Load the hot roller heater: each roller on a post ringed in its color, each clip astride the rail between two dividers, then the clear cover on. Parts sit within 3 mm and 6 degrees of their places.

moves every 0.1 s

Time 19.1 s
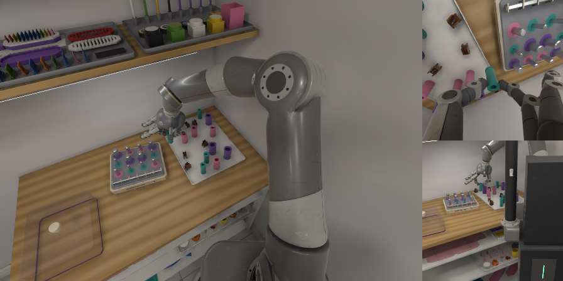C549 R448657399477594525403478494021t500476676i530612667m500521678r470612667e532547325

R451493479500511500500e463499493
R451493479501511500500e463502493
R452493479501511499500
R451492478500511500500i500504497r500504497
R451492479500511500500
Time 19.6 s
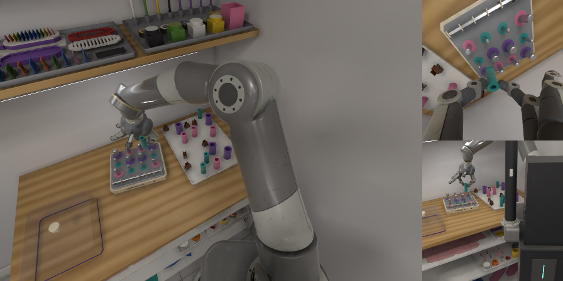C549 R421653387483594529404478516021t500476676i530612667m500521678r470612667e511548321

R452494480500511500500
R452494479501511500500
R456497480501510500500
R462499483501509500500
R473504489500506500500
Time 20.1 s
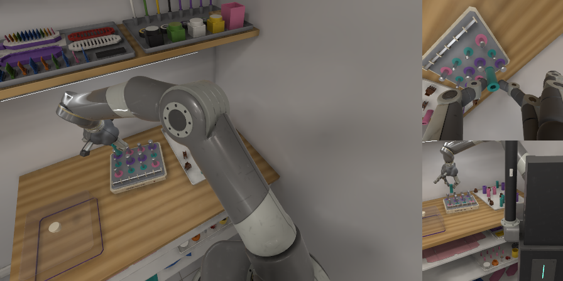C549 R397650376490594532409479535021t500476676i530614666m500521678r470614666e490556316

R484506493500503501500
R493504497501502501500
hold
hold
hold
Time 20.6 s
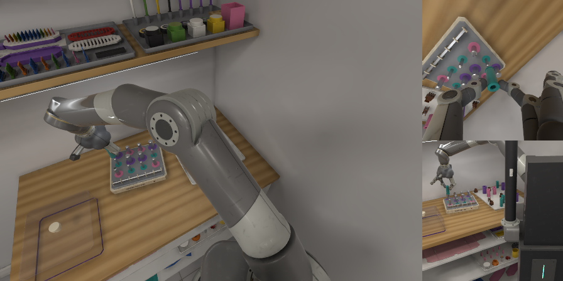C549 R392652375491594533410478538021t500476676i530614666m500521678r470614666e485558315

hold
R500500500
hold
hold
R500505500499500499500
R500510499498500498500
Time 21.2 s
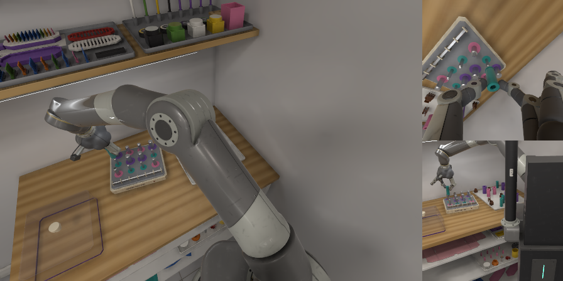C549 R392653375492594532410479538021t500476676i530614666m500521678r470614666e485559315

R499511499
R500509500
R501509500
R500512500
R499518500
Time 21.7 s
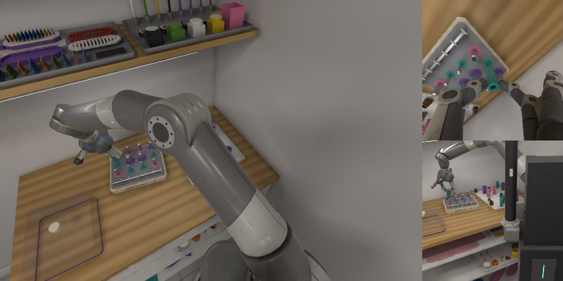C549 R392660374493595531410480539021t500476676i530614666m500521678r470614666e483562316

R500522500
R500519500
R500514500
hold
R500502500
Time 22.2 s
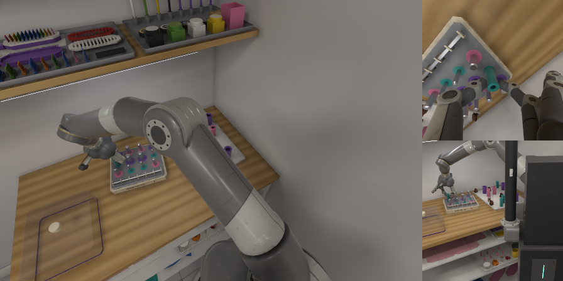C549 R392668374493595531410480539021t500476676i530614666m500521678r470614666e481565318

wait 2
Rt500502499i500502499m500498499r500502499
R501500500t500499500i500501500m500499500r500501500
Rt500498500m500502500
Rt500497500m500503500
Rt500496500i500499501m500504500
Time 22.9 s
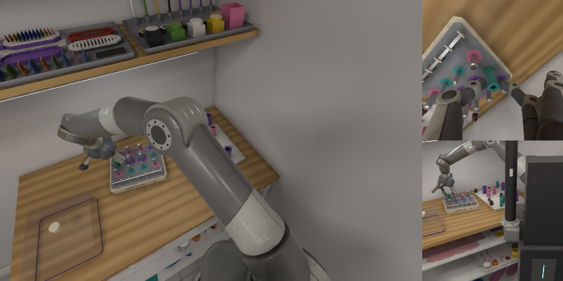C549 R392668374493595531410480538025t500475676i530614666m500523678r470614666e481565318

Rt500496500i500501499r500501499
R500500500i500506495m500502500r500506495
Ri500509493r500506495
Ri500508493r500506496
R500500500i500506495r500505496
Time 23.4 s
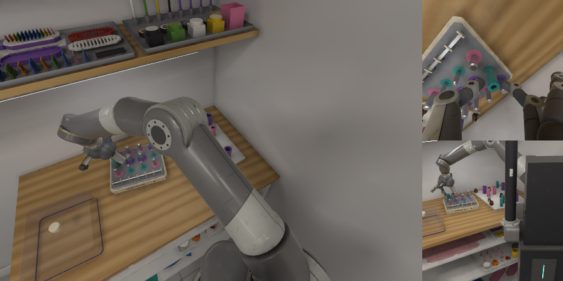C549 R392668374493595531410480538032t500471676i530621660m500526678r470616665e481565318

R500495500r500505496
R500484500i500502498r500507494e504495500
R508477504501500499500t500496500m500505500r500506495e509490500
R522478512502500498500
R533485519502501497500i500504497
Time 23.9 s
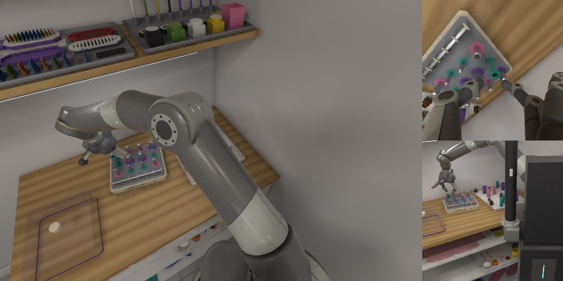C549 R396660377494594533410481538038t500468676i530621660m500529678r470624658e486561318

R540493523502501496500
R543499525503501495500i500503497
R543500525503501496500
R543500524503501496500
R544500525503501495500
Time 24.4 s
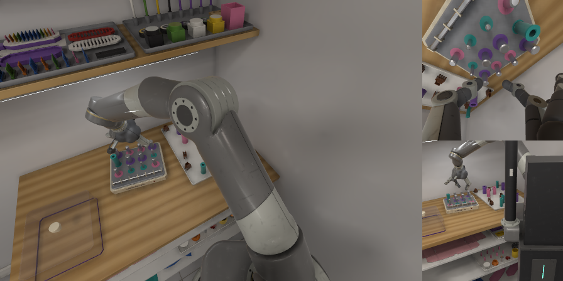C549 R419659390501592538409485539041t500467676i530625657m500531678r470625657e496554319

R543500525503501496500
R543500525503501496500
R543500524503501496500
R543500524503501496500
R544500525503501495500
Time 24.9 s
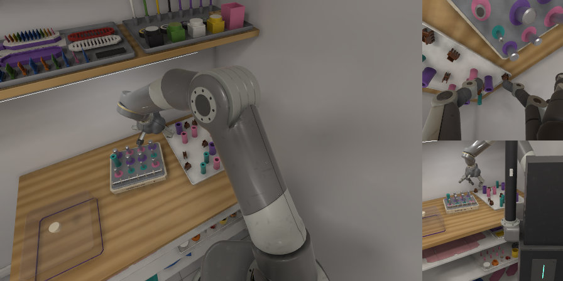C549 R444659404509590543409490539041t500467676i530625657m500531678r470625657e505550320

R543500525504502495500e515497504
R539503522504501496500e513499505
R533509518502501497500
R523513513502501498500
R510516506
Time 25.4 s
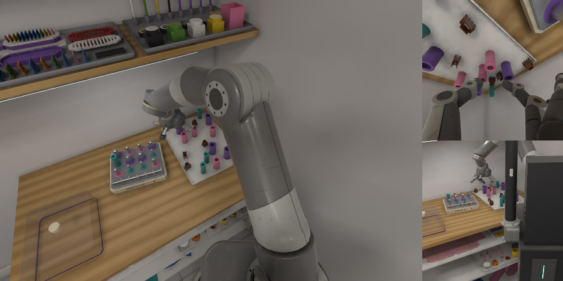C549 R463662415515587547409494541041t500467676i530625657m500531678r470625657e510550322

R502512501
hold
hold
hold
R500509499
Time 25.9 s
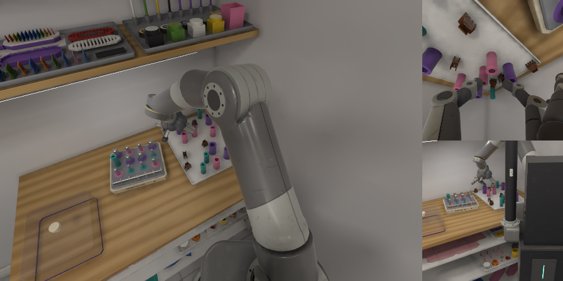C549 R464665416516586548409494541041t500467676i530625657m500531678r470625657e510551323

R500517499
R500520500
R500518500t500505500m500495500
R500514499t500506500
R500509500t500506500m500495500
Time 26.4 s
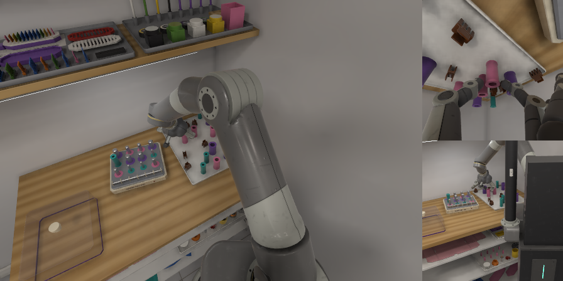C549 R463675415516586548409494541034t500470676i530625657m500528678r470625657e507555326

R500504500t500506500m500495500
Rt500506500m500495500
R500501499t500501500m500498500
R500499499t500503499i500497502m500495498r500499501
R499489499i500493506r500496503
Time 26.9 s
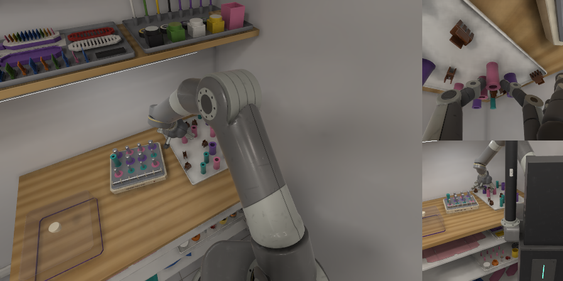C549 R463676415516586548409494541027t500474677i530624657m500525679r470624657e507555326

R495478498t500505498i500493506m500493498r500495505
R484468494i500494505r500495504
R472464489i500493505m500494499r500493505
R462468486t500504499i500494505r500494505
R457475484i500495503r500494504
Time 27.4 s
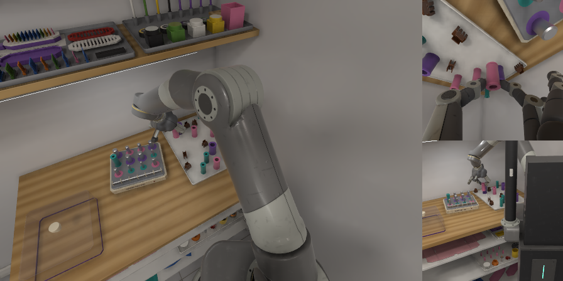C549 R454661412515586548409493541026t500475676i530615665m500525679r470616664e505550320

R454482482
R453486481
R452488481r500499501
R452489482
R456493483
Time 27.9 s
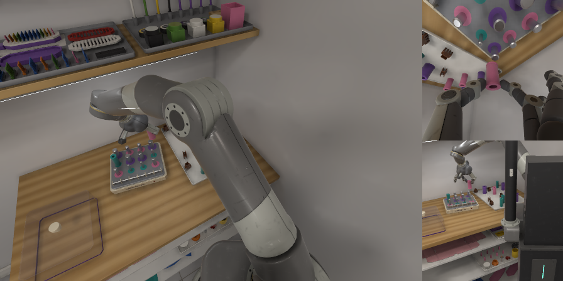C549 R426652401516586548409494541026t500475676i530611667m500525679r470612667e491555316

R462496485
R473501490e484514500
R483505494
R493504497
R498500499
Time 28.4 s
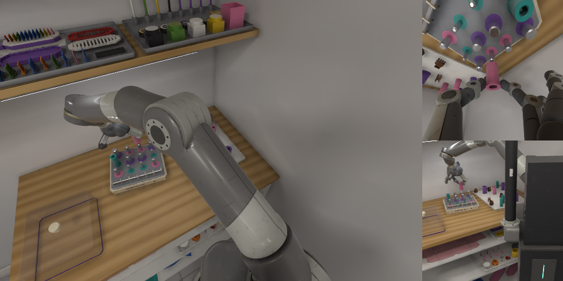C549 R412652395516586548409494541026t500475676i530611667m500525679r470611668e483561315

hold
hold
hold
hold
R500505500
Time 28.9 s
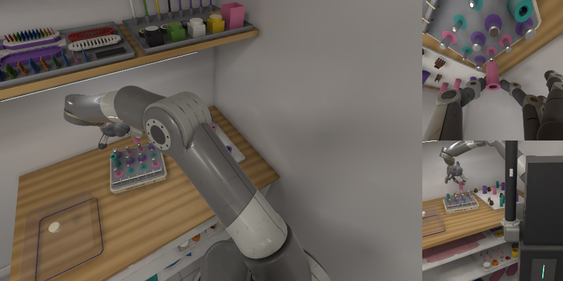C549 R412652396516586548409494541026t500475676i530611667m500525679r470611668e483561316

R500509500
R500511500
R501509500
R501510500
R500512500
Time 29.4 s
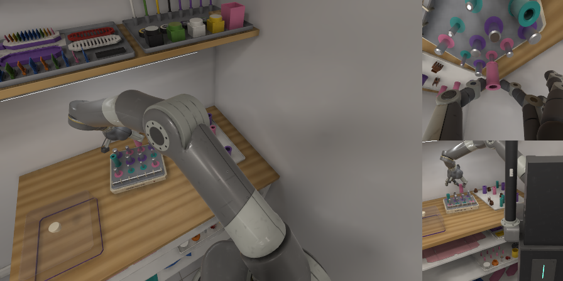C549 R412658396516586548409494541026t500475676i530611667m500525679r470611668e482563316

R500518499
R501521499
R501519500
R500514500
R500507500
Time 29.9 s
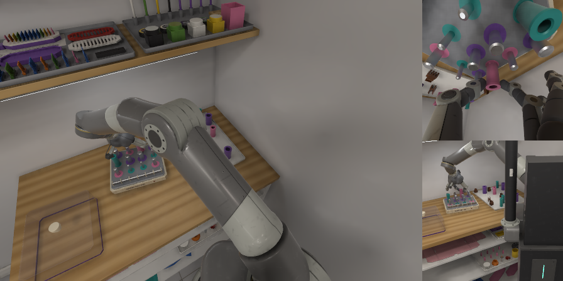C549 R413667395516586548409494541026t500475676i530611667m500525679r470611668e480567318

hold
hold
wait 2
Rt500502500m500497499
R500500500t500501500m500499500
Rt500498500m500502500
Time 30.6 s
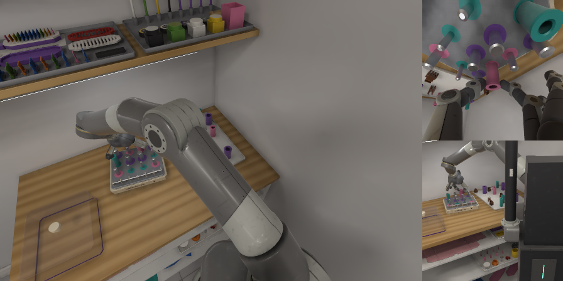C549 R413668396516586548409494541027t500475676i530611667m500525679r470611668e480567318

Rt500497500m500503500
Rt500496500m500504500
Rt500495500i500504498m500504500r500504497
Ri500509494r500508494
Ri500510493m500501499r500510492
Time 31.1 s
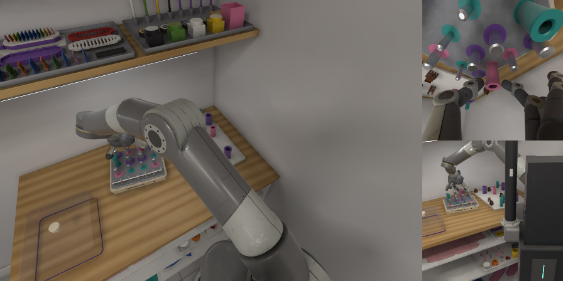C549 R412668396516586548409494541038t500469676i530617663m500530679r470616664e480567318

Ri500508494r500509493
Ri500505495r500506495
hold
R500501500i500502498r500501499
R501495500r500503497
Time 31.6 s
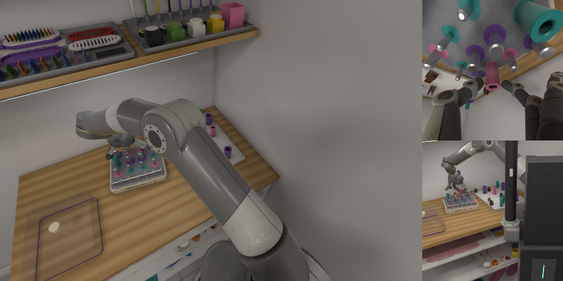C549 R412668396516586548409494541038t500468676i530620661m500530678r470622660e480567318

R501485500
R508479504500503500500t500498499i500505496m500501500
R522480512500507500500r500504496
R535487518499511500500i500502498
R541494521500513500500
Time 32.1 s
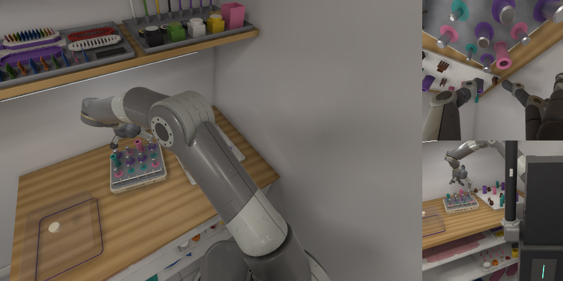C549 R424659401521586546415494552041t500467676i530625657m500531678r470622659e484563318

R542499521500514500500
R542501521499514500500e513500512
R544500523500514499500e514502513
R544500522500514499500
R543500521500514500500
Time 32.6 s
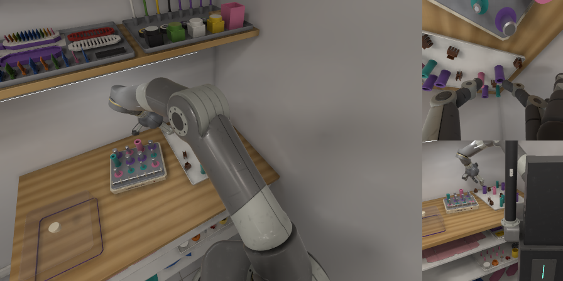C549 R448659413533586538432494573041t500466675i530625657m500531678r470622659e492562324

R543500522500514500500
R544500523500514500500
R543500522500514500500
R538502520500513499500
R532509516500511499500
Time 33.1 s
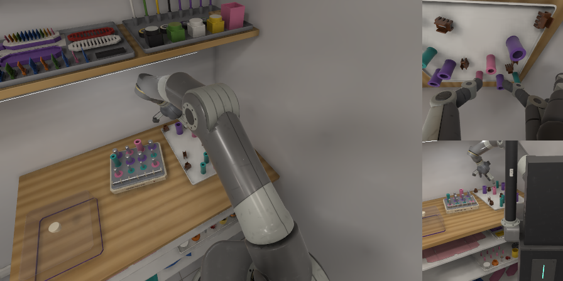C549 R470660425542586528452494588041t500466675i530625657m500531678r470622659e498566331

R522514511500507500500
R510514505
R502511501
hold
R500501500
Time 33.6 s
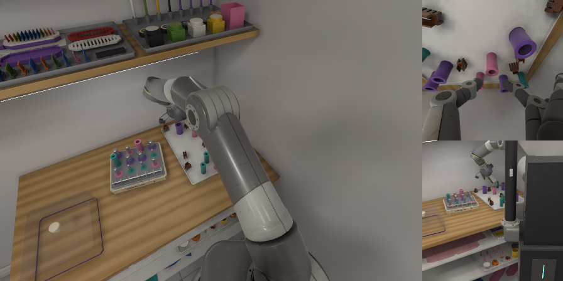C549 R475666427543586527456494590041t500466675i530625657m500531678r470622659e499570334

R500500499500500500500
hold
hold
hold
R501507501
R501515501
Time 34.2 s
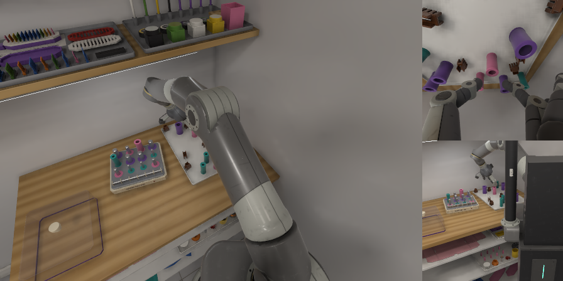C549 R475667427543587527456494590041t500466675i530625657m500531678r470622659e499570334

R501520501
R500519500t500503500m500496500r500503498
R500514500t500504500m500495500
R500509499m500495500
R500504499t500504500m500495500
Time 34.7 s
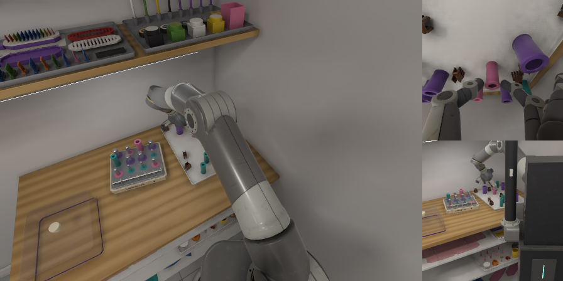C549 R475676427543586526456494590034t500469675i530625657m500527678r470624657e498574336

R500501500t500504500m500495500
Rt500504500m500495500
R500498500t500501500m500495500
R499489500t500501500i500498502m500496499r500498502
R496478498500499500500t500502499i500494505m500496498r500494505
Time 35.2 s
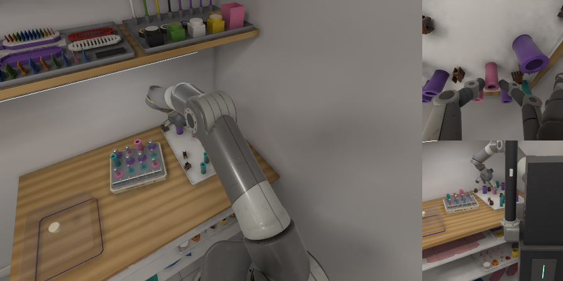C549 R475674427543586526456494590027t500472676i530625657m500522679r470624657e498573335

R488468494500496500500t500504499i500493506m500495498r500493506
R478463489500493500500i500494505r500492506e499481488
R469467484500491500500i500494505r500492506
R463475481500489500500
R458482480500488499500
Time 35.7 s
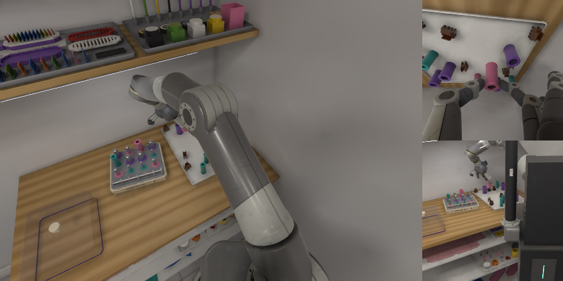C549 R461657420538587533444494582027t500472676i530616665m500522678r470613666e496564328

R456487479500487499500i500499500r500497502
R455491478500487500500
R456492478500487500500i500499500
R455492478500486500500i500497502
R455492478500486500500
